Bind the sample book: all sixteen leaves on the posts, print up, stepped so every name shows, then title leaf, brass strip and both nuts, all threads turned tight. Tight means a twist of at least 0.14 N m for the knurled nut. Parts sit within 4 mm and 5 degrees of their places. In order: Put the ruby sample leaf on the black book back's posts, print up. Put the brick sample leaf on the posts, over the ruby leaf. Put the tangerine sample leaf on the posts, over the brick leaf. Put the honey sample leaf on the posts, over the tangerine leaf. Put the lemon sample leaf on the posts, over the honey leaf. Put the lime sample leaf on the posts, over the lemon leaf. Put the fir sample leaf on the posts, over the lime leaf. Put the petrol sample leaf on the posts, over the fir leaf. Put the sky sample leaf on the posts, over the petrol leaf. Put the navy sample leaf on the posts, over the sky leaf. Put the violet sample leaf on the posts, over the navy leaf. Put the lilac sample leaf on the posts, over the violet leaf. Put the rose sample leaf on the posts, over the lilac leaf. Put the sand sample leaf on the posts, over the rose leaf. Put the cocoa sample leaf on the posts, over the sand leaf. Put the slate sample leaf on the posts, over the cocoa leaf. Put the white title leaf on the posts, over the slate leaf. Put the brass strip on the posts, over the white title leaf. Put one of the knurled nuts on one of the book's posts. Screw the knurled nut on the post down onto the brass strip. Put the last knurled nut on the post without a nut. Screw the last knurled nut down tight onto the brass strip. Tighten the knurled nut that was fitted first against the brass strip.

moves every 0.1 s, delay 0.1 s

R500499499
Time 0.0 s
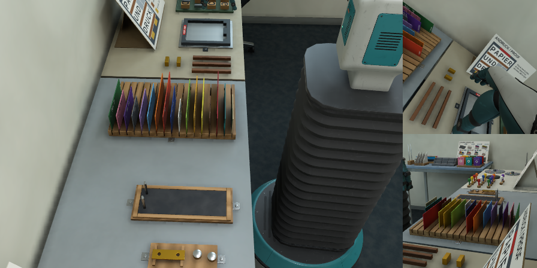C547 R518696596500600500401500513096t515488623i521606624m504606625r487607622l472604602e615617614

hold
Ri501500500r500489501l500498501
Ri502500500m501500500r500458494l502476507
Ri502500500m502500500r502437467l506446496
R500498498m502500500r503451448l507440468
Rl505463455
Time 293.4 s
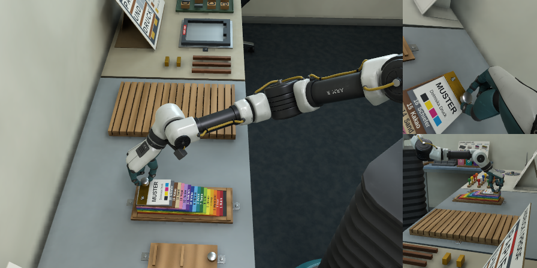C547 R458742427499600500411500454011t516529625i515565626m507545570r490542562l479541556e558683450

Rt496498499i503503499
Rt489501500i509500500
Rt485505500i514495500
Rt487507500i513493500
Rt495508500i506492500
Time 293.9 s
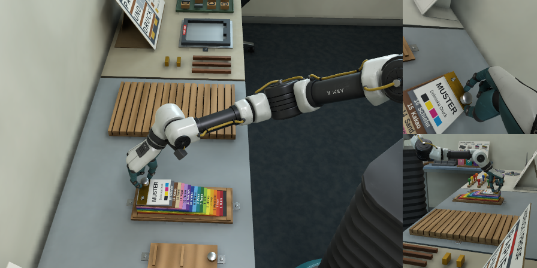C547 R458742427500600500411500454010t504529624i527565625m507545570r490542562l479541556e558683450

Rt503509500i498491499
Rt508510499i494489498
Rt509507500i494492498
Ri495493498
Rt509505499i495494497
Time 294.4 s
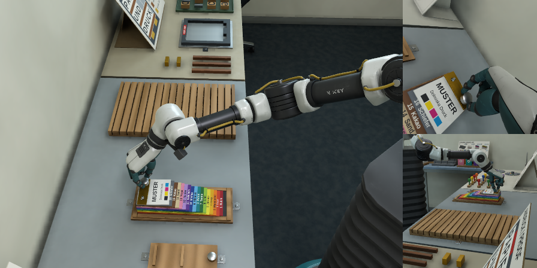C547 R458742427500600500411500454001t503535625i528559626m507545570r490542562l479541556e558683450

Rt510506498i495494497
Rt510506498i494493497
Rt510507497i493493497
Rt510508497i494492497
Rt510510497i495491497
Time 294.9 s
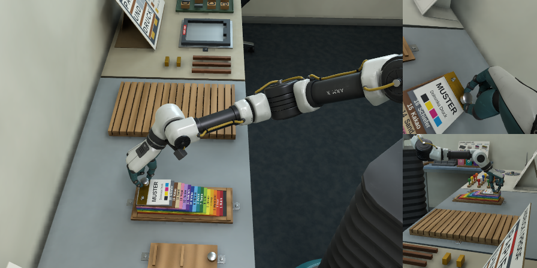C547 R458742427500600500411500454007t510531625i520563626m507545570r490542562l479541556e558683450

hold
Rt504501500i498500500
Rt502498500i499503500
Rt502496499i499505499
Rt499497499i501503499
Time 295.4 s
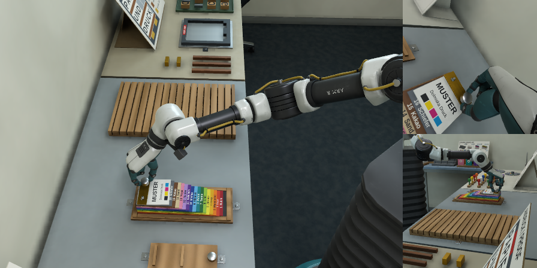C547 R458742427499600500411500454012t516528625i515566626m507545570r490542562l479541556e558683450

Rt492499500i507501500
Rt486503500i513497500
Rt485507500i513494500
Rt491508500i508493500
Rt500509499i501492499
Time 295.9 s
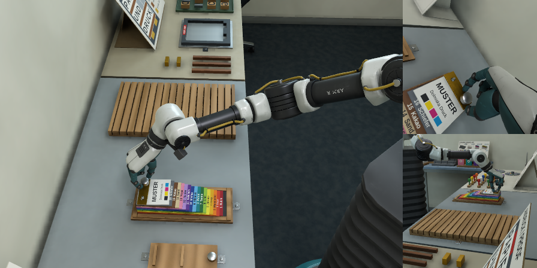C547 R458742427500600500411500454009t501530625i529564625m507545570r490542562l479541556e558683450

Rt507510499i496490498
Rt508510499i494490498
Rt508506500i495493498
Rt508505499
Rt510506498i495494497
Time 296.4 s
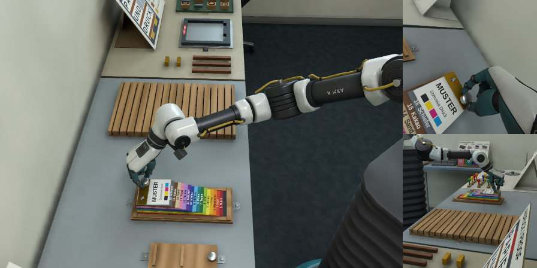C547 R458742427499600500411500454001t503536625i527559626m507545570r490542562l479541556e558683450

Rt510506498i494494497
Rt511506498i493493497
Rt511508498i494492497
Rt511509497i495491497
Rt510510497i496491497
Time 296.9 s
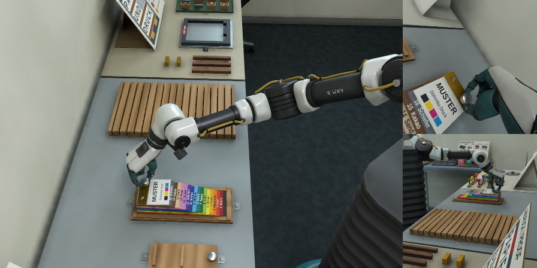C547 R458742427500600500411500454008t510531625i520563626m507545570r490542562l479541556e558683450

hold
Rt504500500i498501500
R502498499t503497500i499504500
Rt501497500i500504500
Rt495498500i505502500
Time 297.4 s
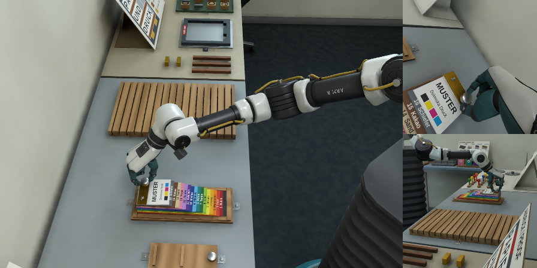C547 R458742427500600500411500454013t517528625i515567626m507545570r490542562l479541556e558683450

Rt488501500i511499500
Rt485505500i514495500
Rt489508499i511493499
Rt496509499i503492499
Rt504510499i497491498
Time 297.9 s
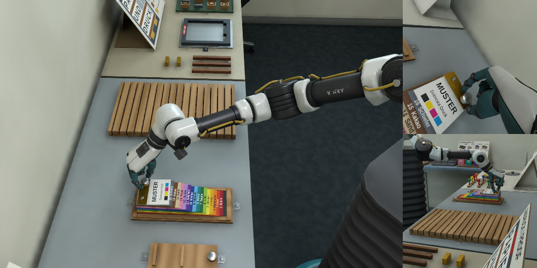C547 R458742427500600500411500454006t501532624i531562625m507545570r490542562l479541556e558683450

Rt508510499i494490498
Rt509506500
Ri495492498
Rt509506499i495493497
Rt510506498i494493497
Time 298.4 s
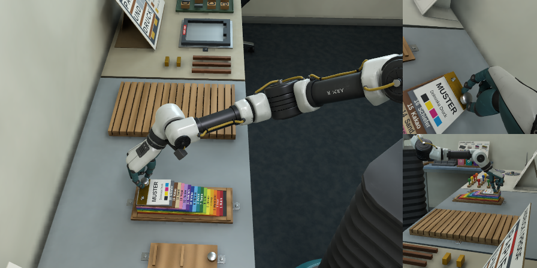C547 R458742427499600500411500454002t503535625i527560626m507545570r490542562l479541556e558683450

Rt511506498i494493497
Rt512507498i494492497
Rt511508498i494491497
Rt511509497i495490497
hold
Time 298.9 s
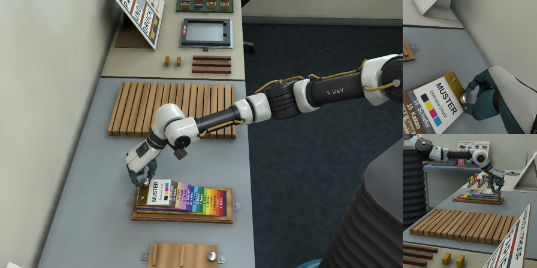C547 R458742427499600500411500454009t512531625i518564626m507545570r490542562l479541556e558683450

Rt504500499i498500499
Rt502497500i499503500
Rt501496500i499504500
R501498499t497497500i502503500
Rt490500500i508500500
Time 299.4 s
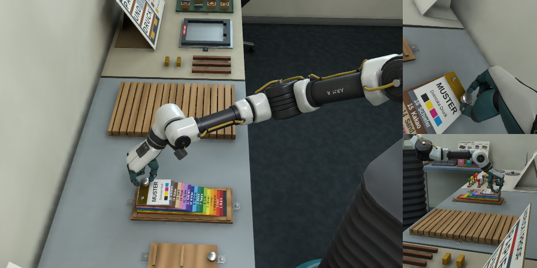C547 R458742427500600500411500454014t517527625i515568626m507545570r490542562l479541556e558683450

Rt485504500i513496500
Rt486507500i513493500
Rt493508499i507492499
Rt502509499i500491498
Rt508510499i495490498
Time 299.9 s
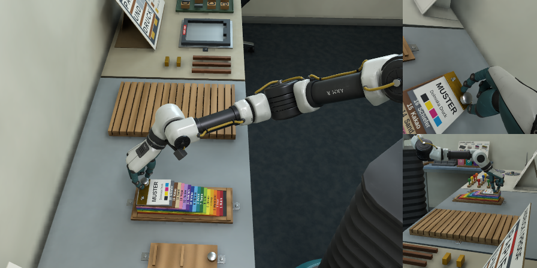C547 R458742427500600500411500454004t500534624i531560625m507545570r490542562l479541556e558683449

Rt508509499i494491498
Rt508506499i495493498
Rt509506499i495494497
Rt510506499i495494497
Rt510506498i494494497
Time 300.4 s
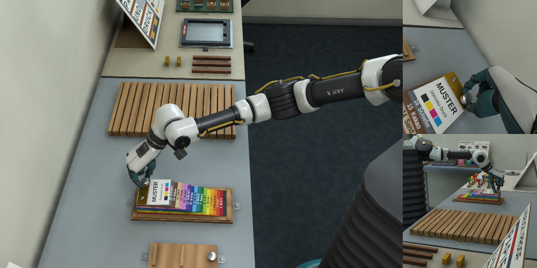C547 R458742427500600500411500454003t504534624i526560625m507545570r490542562l479541556e558683449

Rt511507498i494493498
Rt511508497i494492497
Rt510509497i495492497
Rt508510497i496491497
Rt507511497
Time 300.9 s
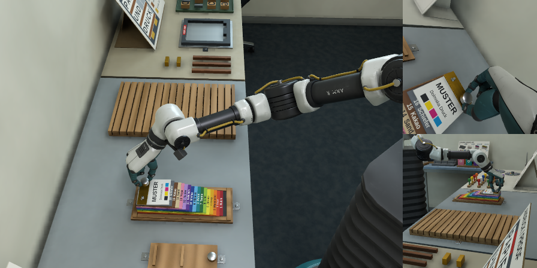C547 R457742427499600500411500454009t514530625i517563626m507545570r490542562l479541556e558683449

Rt503499500i498503500
Rt502496500i499505500
R502498499t499496500i500504500
Rt493498500i506502500
Rt487503500i512498500
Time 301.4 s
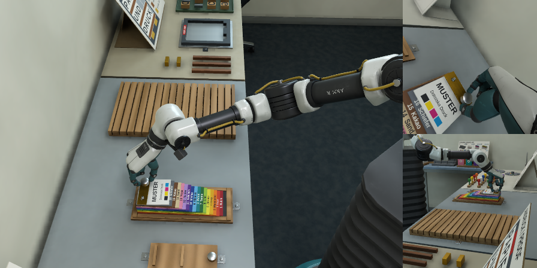C547 R458742427500600500411500454015t516526625i515567625m507545570r490542562l479541556e558683449

Rt485507500i514494500
Rt490508500i509493500
Rt498509499i502492499
Rt505510499i496491498
Rt508510498i494490497
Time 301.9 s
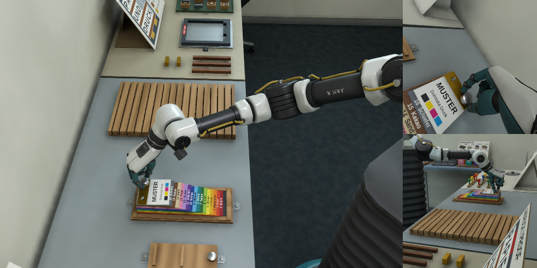C547 R458742427500600500411500454001t501536625i530559625m507545570r490542562l479541556e558683449

Rt509506499i495493498
Rt509505499
Rt510505499i496493498
Rt510506498i495493497
Rt511506498i494493497
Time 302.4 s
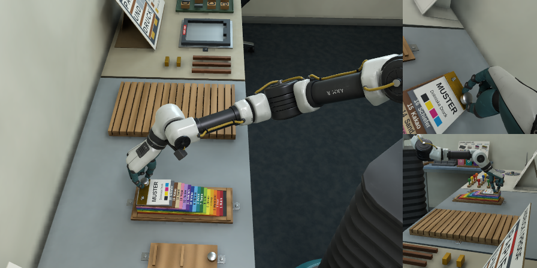C547 R458742427499600500411500454003t505534624i526560626m507545570r490542562l479541556e558683449

Rt511507498i493493497
Rt511509497i494492497
Rt510510497i495491497
hold
Rt504500500i498501500
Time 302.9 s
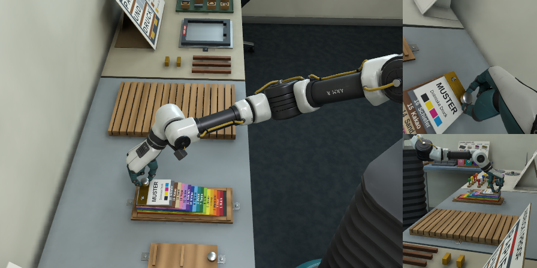C547 R458742427499600500411500454009t514530625i516564626m507545570r490542562l479541556e558683449

Rt503497500i500504500
Rt502497500
Rt497498500i504502500
Rt489501500i509499500
Rt485505500i514495500
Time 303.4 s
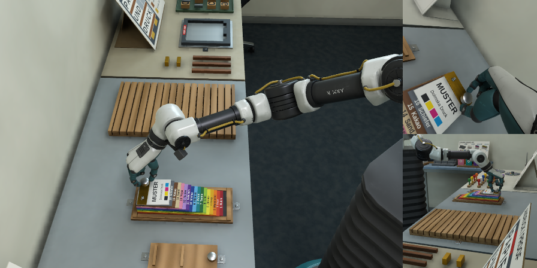C547 R458742427500600500411500454015t515526625i518568626m507545570r490542562l479541556e558683450

Rt487507500i512493500
Rt494508499i505493499
Rt503509499i498491498
Rt508510499i494490498
Rt509507500
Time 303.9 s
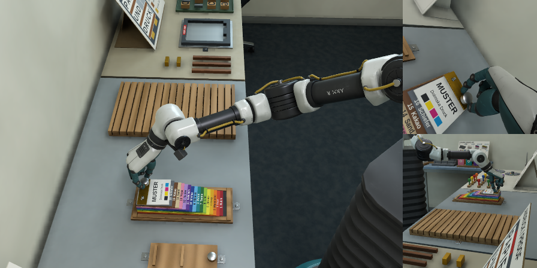C547 R458742427500600500411500454001t502536624i530559625m507545570r490542562l479541556e558683449

hold
Rt509506499i495493497
Rt510506498i494493497
Rt511506498i493493497
Rt512507498i494492497
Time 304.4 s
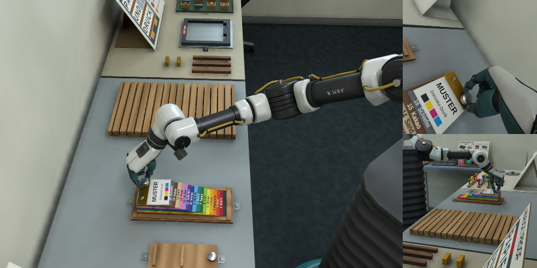C547 R458742427499600500411500454004t505534624i525562626m507545570r490542562l479541556e558683449

Rt511508497i494491496
Rt510510497i495491497
Rt509511497
Rt504500500i498500500
Rt502498500i499502500
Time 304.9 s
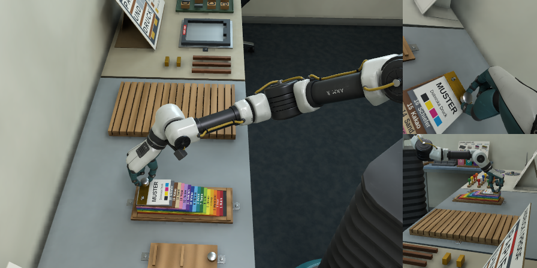C547 R458742427500600500411500454009t516530625i516564626m507545570r490542562l479541556e558683449

Rt502496499i499504499
Rt499497499i501503499
Rt492499500i507501500
Rt486503500i513497500
Rt485507500i513493500
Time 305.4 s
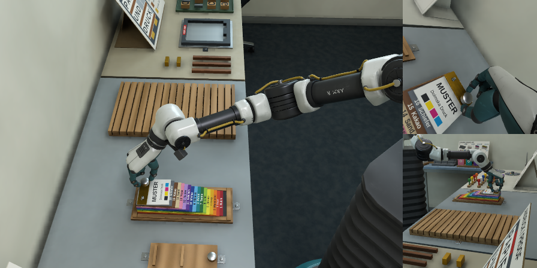C547 R458742427500600500411500454015t512527624i520568626m507545570r490542562l479541556e558683449

Rt491508500i508492500
Rt500509500i501492499
Rt506510499i495490498
Rt508510498i494490497
Rt509506499i495493498
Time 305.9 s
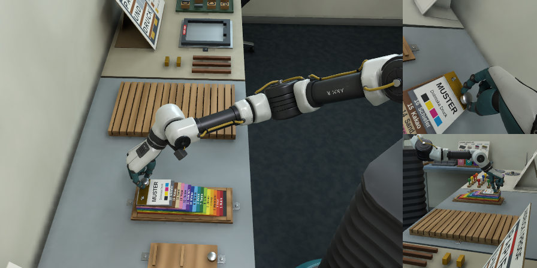C547 R458742427500600500411500454000t502536624i529558625m507545570r490542562l479541556e558683449

hold
Rt510505499i495494497
Rt510506498i494494497
Rt511507498i494494497
Rt511508497i494493497
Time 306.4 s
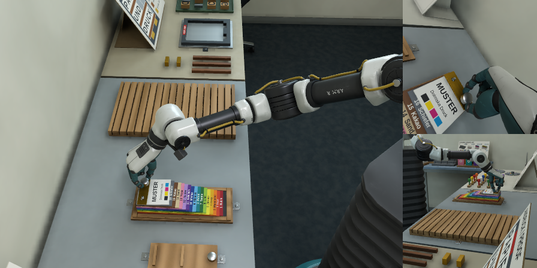C547 R458742427500600500411500454005t507533624i524561626m507545570r490542562l479541556e558683449

Rt510509497i494492497
Rt509510497
hold
Rt503499499i499501500
Rt502496499i499504500
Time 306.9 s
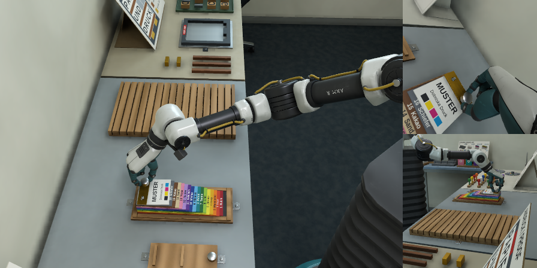C547 R458742427500600500411500454009t516530625i516564625m507545570r490542562l479541556e558683449

Rt500496500i499504500
Rt495498500i504503500
Rt488502500i510499500
Rt485506500i514495500
Rt489508500i511493500
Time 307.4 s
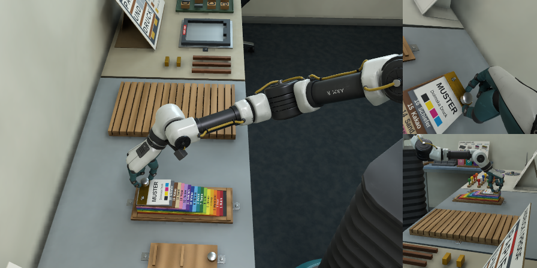C547 R458742427500600500411500454013t508527624i523567625m507545570r490542562l479541556e558683449

Rt496508500i504492500
Rt504509499i497491498
Rt508510499i494489497
Rt509506500i495492498
Ri496493498
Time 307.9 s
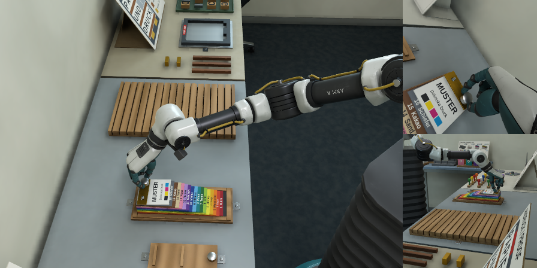C547 R458742427500600500411500454001t503536624i528559625m507545570r490542562l479541556e558683449

Rt509506499i495493498
Rt510506498i495494497
Rt511506498i494493497
Rt511507498i494493497
Rt511508497i494492497
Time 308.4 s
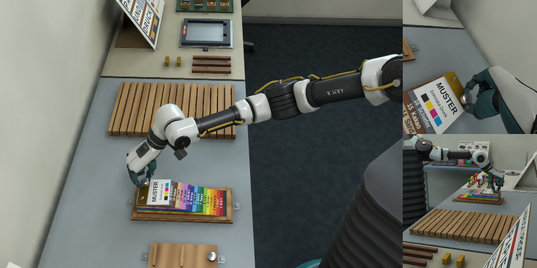C547 R458742427500600500411500454006t507532625i523562626m507545570r490542562l479541556e558683449

Rt510510497i495491497
Rt509511497
Rt504500500i497500500
Rt503498500i499503500
Rt502496499i499504499
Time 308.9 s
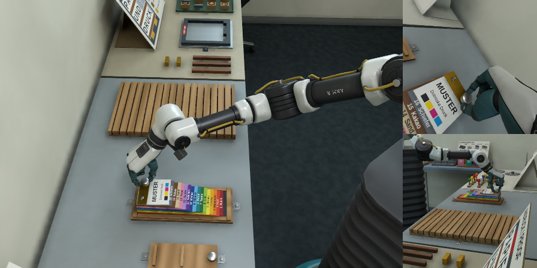C547 R458742427500600500411500454011t516529625i515565626m507545570r490542562l479541556e558683449

Rt498497499i503503499
Rt490500500i508501500
Rt485504500i513496500
Rt486507500i513493500
Rt493508500i507492500
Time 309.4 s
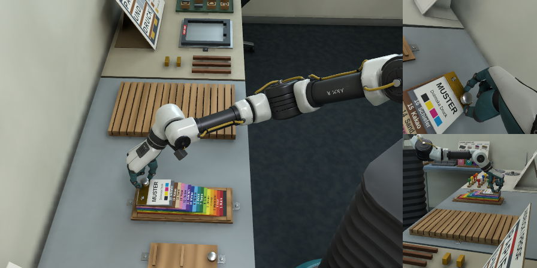C547 R458742427500600500411500454012t505528624i526565625m507545570r490542562l479541556e558683449

Rt501509500i499492499
Rt507511499i494490498
Rt508510498i494490497
Rt509506499i496493498
Ri495493497
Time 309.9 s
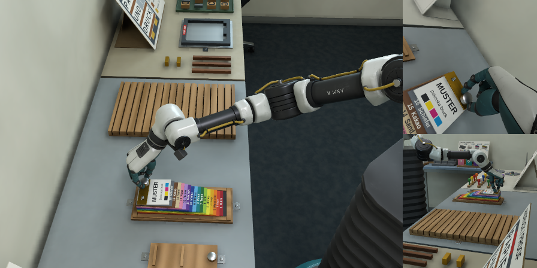C547 R458742427500600500411500454001t502536624i528559626m507545570r490542562l479541556e558683449

Rt510505499
Rt511506498i494493497
Rt512507498i494493497
Rt511508497i493492497
Rt511509497i494491497
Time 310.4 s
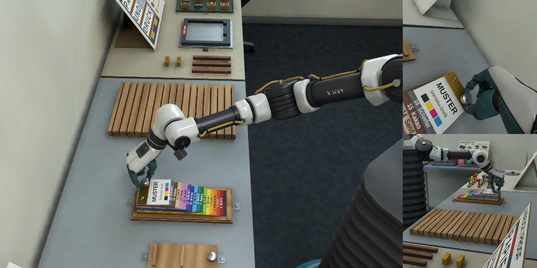C547 R458742427500600500411500454007t508531625i522563626m507545570r490542562l479541556e558683449

Rt510511497
hold
R502498499t503499500i499502500
Rt502496500i499504500
Rt500496500i500504500
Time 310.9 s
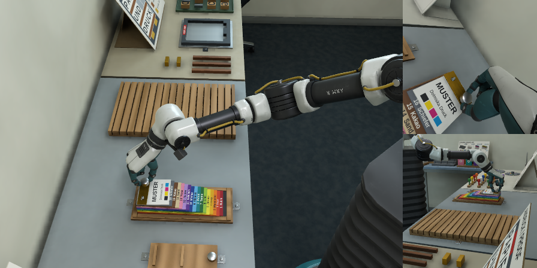C547 R458742427499600500411500454011t516529625i515566626m507545570r490542562l479541556e558683449

Rt494499500i506501500
Rt487503500i512498500
Rt485507499i514494499
Rt490508499i509493499
Rt498508499i502492499
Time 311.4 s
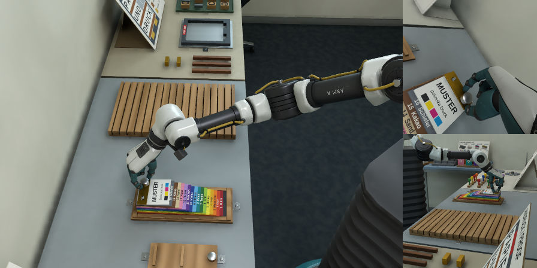C547 R458742427500600500411500454009t502531624i529564625m507545570r490542562l479541556e558683449

Rt505509500i496490499
Rt508510499i494490498
Rt509506500i495492498
Ri495493497
Rt510505499i495493497
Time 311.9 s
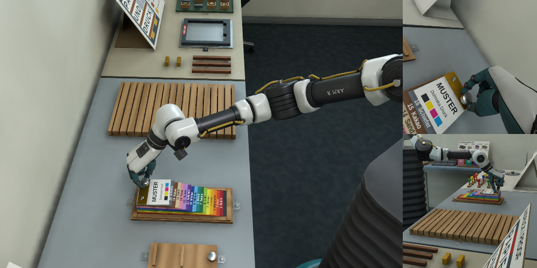C547 R458742427499600500411500454001t503535625i527559626m507545570r490542562l479541556e558683449

Rt510506498i494493497
Rt511507498i494493497
Rt510508497i494492497
Rt510509497i495491497
Rt509510497i496491497
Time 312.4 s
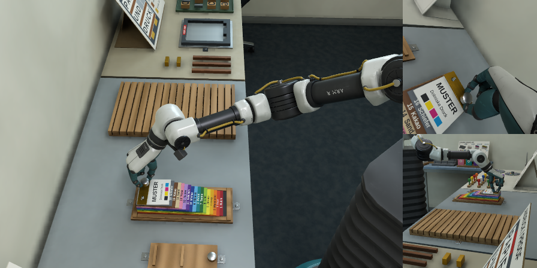C547 R458742427500600500411500454008t511531625i520563626m507545570r490542562l479541556e558683449

hold
Rt503500500i498501500
Rt502496500i499504500
Ri499504500
Rt496497499i503503499
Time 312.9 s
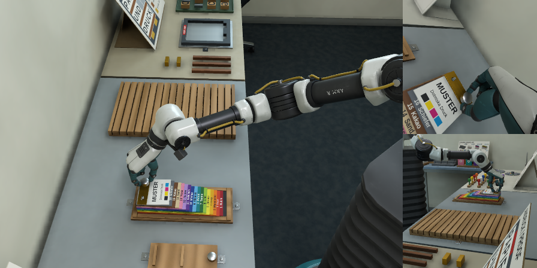C547 R458742427499600500411500454012t517528625i515566626m507545570r490542562l479541556e558683449

Rt489501500i509500500
Rt485505500i514495500
Rt487507500i513493500
Rt495508499i506492499
Rt503509499i498491498
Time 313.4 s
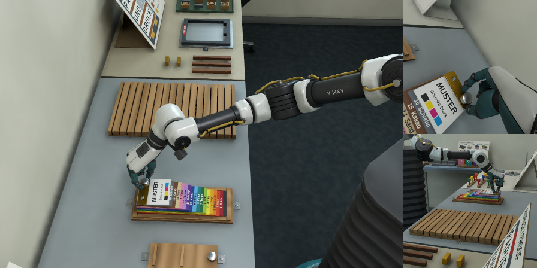C547 R458742427500600500411500454007t501532625i531562625m507545570r490542562l479541556e558683449

Rt508510499i494490498
Rt509507500
Ri495493498
Rt509506499i495494498
Rt509506498i494494497
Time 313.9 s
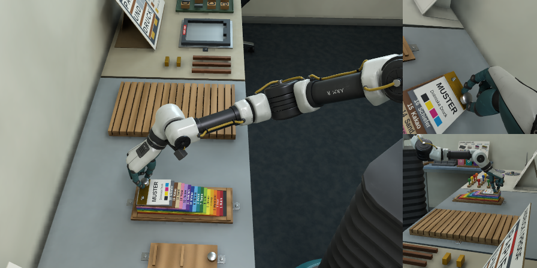C547 R458742427499600500411500454002t504535625i527559626m507545570r490542562l479541556e558683449

Rt510506498i494493497
Rt511507498i494493497
Rt511508497i495492497
Rt510510497i495491497
Rt509511497
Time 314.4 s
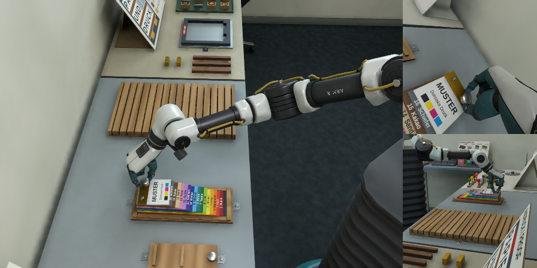C547 R458742427499600500411500454008t512530625i519563626m507545570r490542562l479541556e558683449

Rt504501500i497500500
Rt503498499i499503500
Rt502496499i499504500
Rt498497499i501503499
Rt492499500i507501500
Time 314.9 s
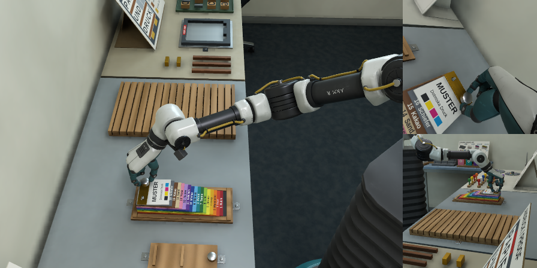C547 R458742427500600500411500454014t517527624i515567626m507545570r490542562l479541556e558683449

Rt486503500i513497500
Rt486507500i514494500
Rt491508500i508493500
Rt499509500i500492499
Rt506510499i495490498
